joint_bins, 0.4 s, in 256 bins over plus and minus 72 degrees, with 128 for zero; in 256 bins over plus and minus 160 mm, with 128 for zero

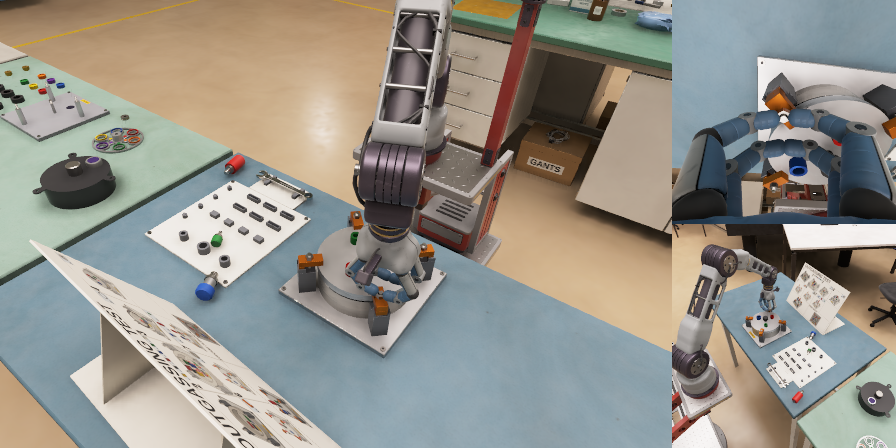R joints -24 37 90 2 60 104, 804 240 89, -13 -2 -99, 15 -99 0, 8, tips 18 -11 130, 18 12 130, -18 6 130, -18 -6 130. Torso joints 421. Base. Camera 1277 475 665, -62 -45 -64, -60 80 2

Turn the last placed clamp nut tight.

129 126 131 137 120 200 0 128 126 129 128 131 130 128 131 131 128 125 131 128 128 128 128
